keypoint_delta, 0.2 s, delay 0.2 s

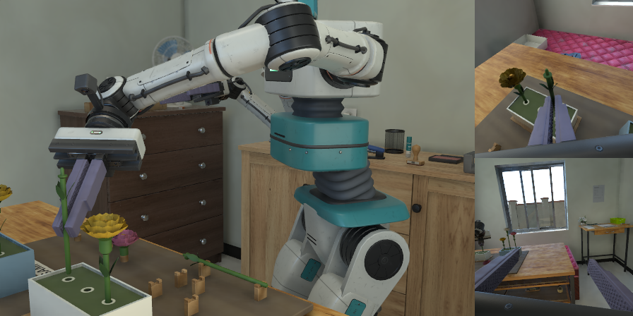R -186 66 1516, -69 7 -72, -69 23 69, 128. L -224 197 625, -10 60 -79, -99 0 12, 5. Camera 1139, 0 17 99, 100 0 0

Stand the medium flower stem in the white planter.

R500500500500500500499500500 L498509500508499499497499501
